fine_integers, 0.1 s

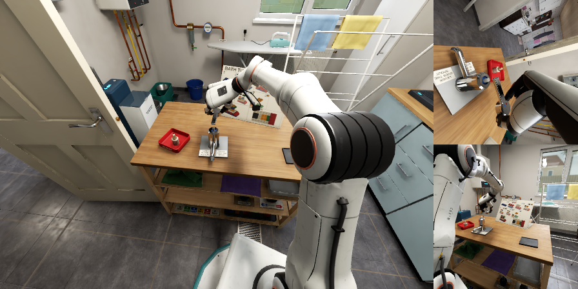R 610 452 172, 45 28 -85, -58 81 -4, 21, tips 21 38 176, 22 95 177, 9 64 89, -15 61 79, -31 59 72. Base. Camera 14 190 647, 61 27 -74, 40 -92 0
61014,45210,17244,-8110,24684,1782,2056,2146,3788,17570,2249,9535,17740,912,6414,8863,-1458,6105,7950,-3096,5920,7199,0,0,0

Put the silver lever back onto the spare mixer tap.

56030,43916,18292,-9008,25228,2039,544,2396,6970,16567,2677,6331,16632,910,6416,8853,-1495,6155,7914,-3012,5879,7236,1,0,2
